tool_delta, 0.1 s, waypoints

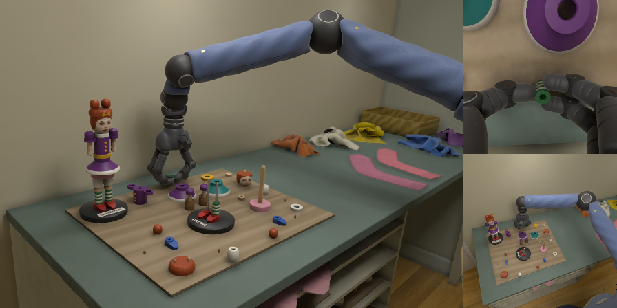R -155 469 1183, -1 100 0, -79 -1 -61, 6, tips 0 -16 158, 15 13 160, -15 12 159. Camera 488, 2 30 95, 100 -6 0

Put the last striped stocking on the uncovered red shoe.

R500500499500500500494t500501499i500497499m500498499
